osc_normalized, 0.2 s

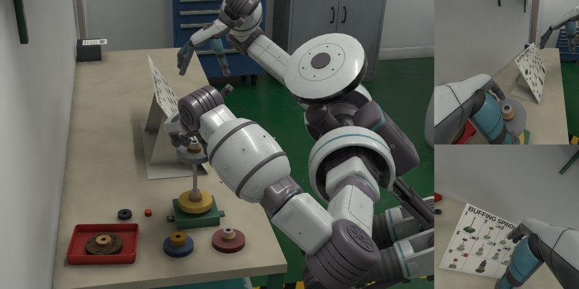R 590 -119 287, 0 0 -100, 100 0 0, 119, tips 21 -14 152, 30 130 154, 6 130 154. L 576 289 222, -22 -36 -91, -86 50 0, 61, tips 21 -2 154, 21 -112 155, 9 -55 80. Camera 388 1635 961, 8 -88 -47, -100 -9 0

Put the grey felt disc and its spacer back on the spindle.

[0.000, 0.000, 0.000, 0.000, 0.000, 0.000, -1.00, 0.000, 0.000, 0.000, 0.000, 0.000, 0.000, 0.000, 0.000, 0.000, 0.000, 0.000, -0.102, 0.000, 0.000, 0.000, 0.23, 0.000, 0.000, 0.000, 0.000, 0.000, 0.000, 0.000, 0.000, 0.000]
